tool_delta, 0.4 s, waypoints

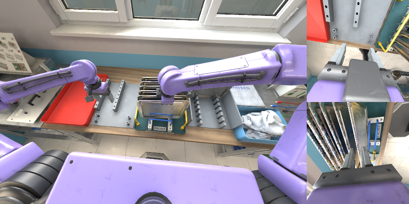R 58 441 291, 0 96 28, 0 28 -96, 21. L -276 490 325, 0 100 0, 100 -1 -9, 70. Base. Head 5 58. Camera 1530, 0 85 53, 100 0 0

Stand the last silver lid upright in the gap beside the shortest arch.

R640427501501501503500 L500501500 B500500500
